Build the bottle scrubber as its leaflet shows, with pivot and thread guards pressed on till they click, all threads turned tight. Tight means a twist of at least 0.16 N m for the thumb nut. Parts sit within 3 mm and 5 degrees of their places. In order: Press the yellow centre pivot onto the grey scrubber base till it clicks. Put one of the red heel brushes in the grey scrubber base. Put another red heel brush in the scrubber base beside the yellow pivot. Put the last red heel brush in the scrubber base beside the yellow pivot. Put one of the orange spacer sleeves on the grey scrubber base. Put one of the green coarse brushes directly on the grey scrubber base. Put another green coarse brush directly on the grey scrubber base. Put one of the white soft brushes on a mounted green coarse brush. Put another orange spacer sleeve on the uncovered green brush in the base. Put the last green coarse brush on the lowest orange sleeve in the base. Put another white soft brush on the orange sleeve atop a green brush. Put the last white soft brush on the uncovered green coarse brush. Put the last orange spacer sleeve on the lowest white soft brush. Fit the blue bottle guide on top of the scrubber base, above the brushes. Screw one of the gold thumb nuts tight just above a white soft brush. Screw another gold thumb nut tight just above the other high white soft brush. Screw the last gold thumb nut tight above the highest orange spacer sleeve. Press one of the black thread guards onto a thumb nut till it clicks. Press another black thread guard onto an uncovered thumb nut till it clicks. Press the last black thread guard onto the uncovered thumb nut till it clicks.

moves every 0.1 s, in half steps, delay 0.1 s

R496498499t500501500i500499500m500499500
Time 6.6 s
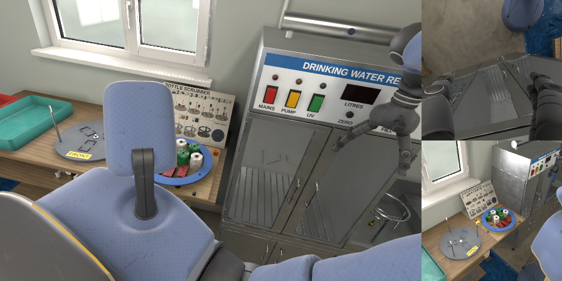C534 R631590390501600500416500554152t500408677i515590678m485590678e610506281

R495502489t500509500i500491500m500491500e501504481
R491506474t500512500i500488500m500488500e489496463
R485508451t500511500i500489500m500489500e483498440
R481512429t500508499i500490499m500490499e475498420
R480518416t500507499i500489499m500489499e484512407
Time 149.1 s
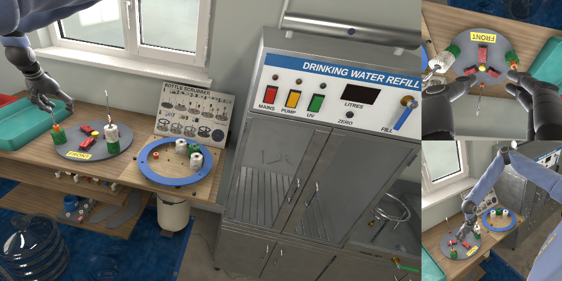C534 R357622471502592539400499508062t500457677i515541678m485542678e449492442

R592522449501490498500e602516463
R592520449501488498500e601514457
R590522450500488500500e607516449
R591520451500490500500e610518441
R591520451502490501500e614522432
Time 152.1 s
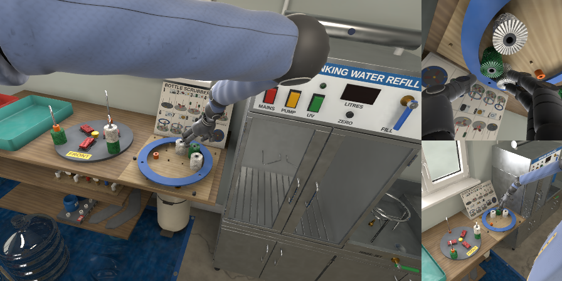C534 R499655484477588542412500452062t500457677i515541678m485542678e537516360

R496498499500500500500
hold
R498504499
R501518498
R501530498
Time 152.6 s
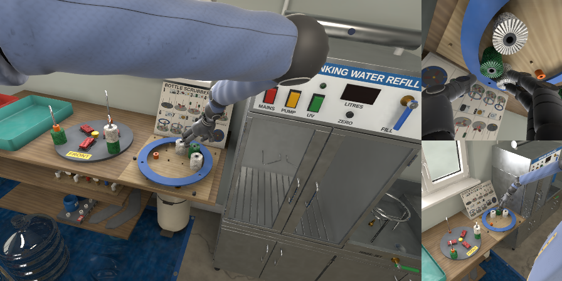C534 R499657484477588542413500452062t500457677i515541678m485542678e536517361

R500540500
R501540498
R498532496
R497520498
hold
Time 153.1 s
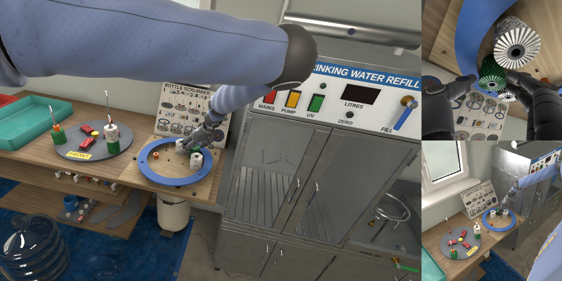C534 R500666484477588542413500452062t500457677i515541678m485542678e534521365

hold
Rt500502500i500497500m500498500
Rt500505500i500495500m500495500
Ri500495500
Rt500505500i500495500m500495500
R499500497t500505500i500494500m500495500
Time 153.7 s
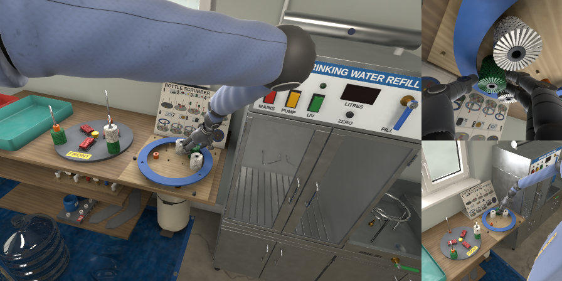C534 R500666484477588542413500452054t500461677i515537678m485538678e534521365

Rt500505500i500494500m500495500
Rt500499500i500500499m500495500
Rt500504499i500496499m500498500
Rt500510498i500492498m500494499
Rt500517495i500488497m500490497
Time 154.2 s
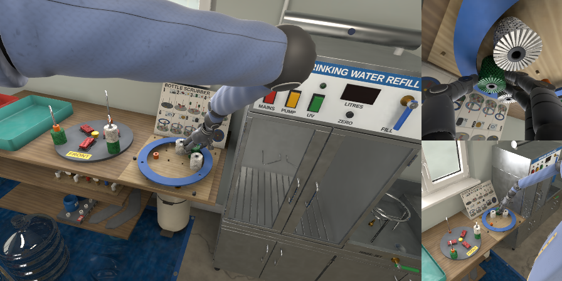C534 R500666484477588542413500452049t500463677i515535678m485534678e534521365

Rt500516496i500488497
Ri500487497m500489497
hold
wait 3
R496498499
hold
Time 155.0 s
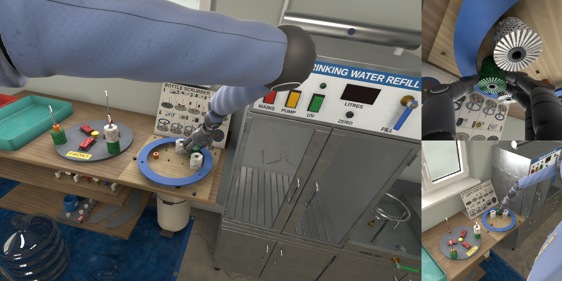C534 R500667484477588542412500452047t500465676i515534678m485534678e534521365

R498498499
hold
hold
R498476499
R497448498e510478482
R493422500e512468475
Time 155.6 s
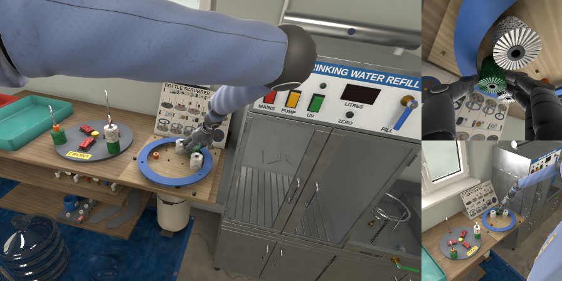C534 R500663484477588542412500452047t500465676i515534678m485534678e536519363

R484406506500502500500e512468475
R459412518500506500500e503470495
R431430531500510500500
R414448538498514499500
R408462539498514499500
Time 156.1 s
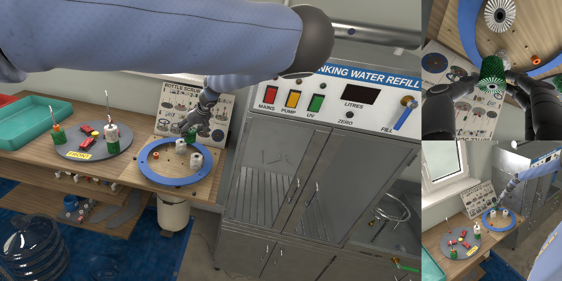C534 R489641489479588544410500457047t500465676i515534678m485534678e535512364

R404466541500514500500
R402472542500514500500e467488570
R403474540500514500500
R402472542500514500500
R403472540500514500500
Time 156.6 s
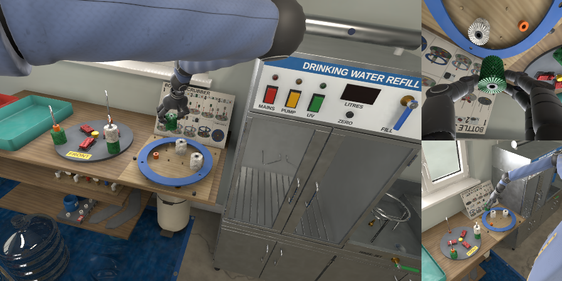C534 R463633502485588546405500470047t500465676i515534678m485534678e526510382

R403474540500514500500
R404474541501514498500
R404474541501516498500e437482586
R403474540498516499500e428478584
R402472542500514500500e428484582
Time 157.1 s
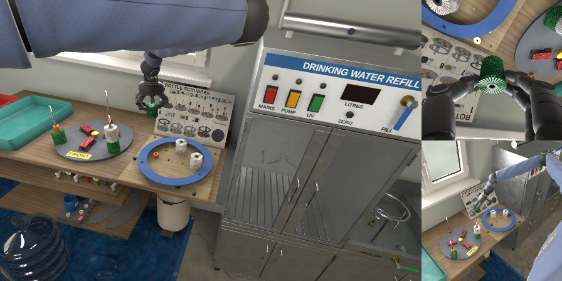C534 R436626514492588547401500484047t500465676i515534678m485534678e510507403

R402474542501514498500
R404474541501514498500
R403474540500516500500
R403474540500516500500e408488571
R402472542501514498500
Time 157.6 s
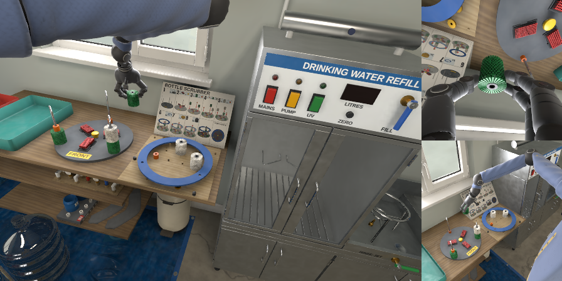C534 R410619526499588548400499498047t500465676i515534678m485534678e487505424

R403472543501514498500
R402474542501516498500
R403476540501516498500e390490556
R405478540501514498500
R413480535501512498500
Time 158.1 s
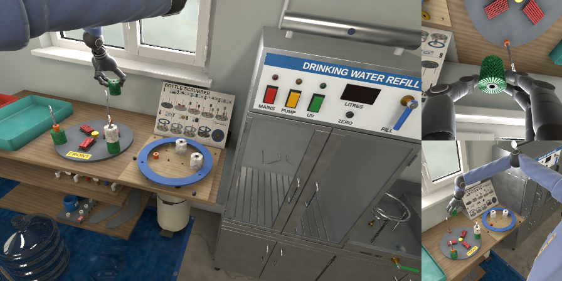C534 R384612538506588548401500513047t500465676i515534678m485534678e459503439

R434490526500510500500
R461502515500506500500
R484504506
R493500500
hold
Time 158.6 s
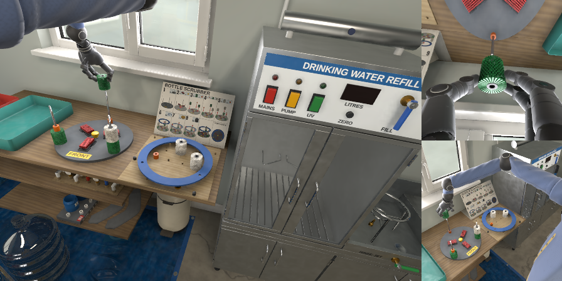C534 R372611544509588547402500519047t500465676i515534678m485534678e447504443

hold
hold
R499504497
R502508497499500502500
R504510498498500503500
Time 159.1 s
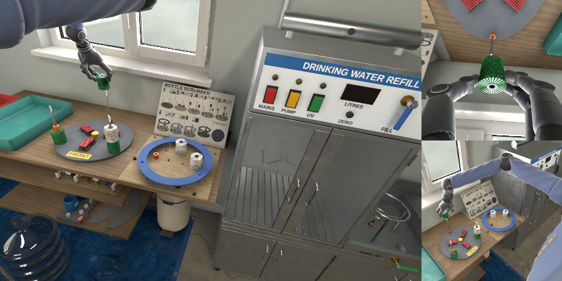C534 R372611544509588547402500519047t500465676i515534678m485534678e448505443

R504510498
R501510498
R498508499
R497508498500500500500
R498508496
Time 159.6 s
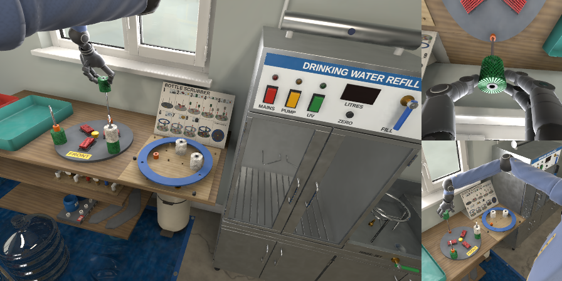C534 R373614544507589546402499519047t500465676i515534678m485534678e449507443

R498508499
R498508499e495502504
R497508498e497500505
R497506498
R498506496
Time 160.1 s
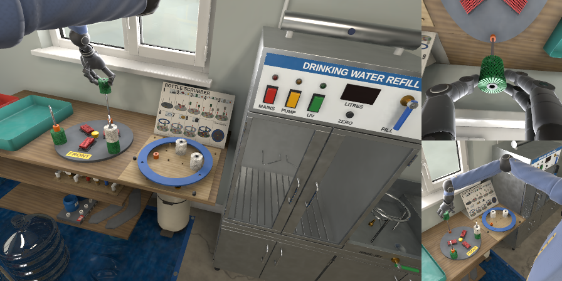C534 R373616544508589546402499519047t500465676i515534678m485534678e448507443

hold
hold
R497518498
R497538498
R498558496
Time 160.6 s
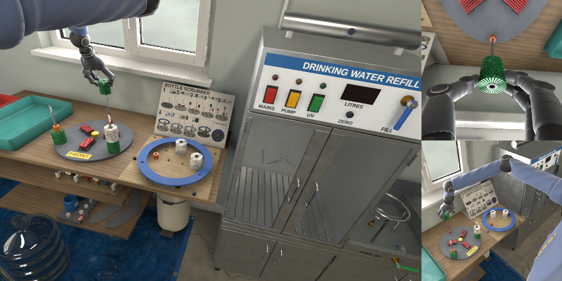C534 R373620544507589546402499519047t500465676i515534678m485534678e448510443

R499568497e489538502
R497574498e489540502
R497570498e490544500
R497572498e491546499
R498574499e486544500
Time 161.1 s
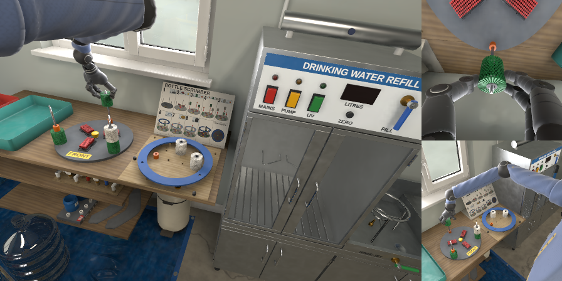C534 R373639544508589545402499519047t500465676i515534678m485534678e444521444

R497574498e483544500
R497568498e487542498
R497552498
R498534499t500512497i500491498m500492498
R497518498t500504499i500497499m500497499
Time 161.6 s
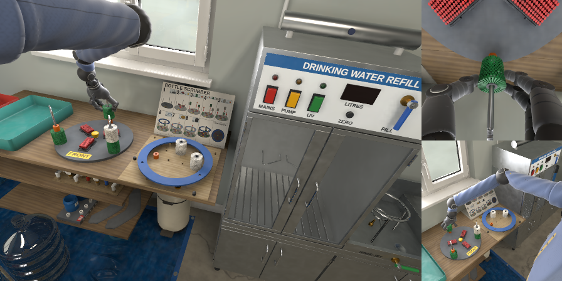C534 R373656544508589545402499519047t500464676i515533678m485534677e441531444

Rt500499500i500501500m500501500
Rt500498500i500502500m500502500
Rt500497500i500504500m500504500
Rt500497500i500505500m500505500
Rt500494500i500507500m500507500
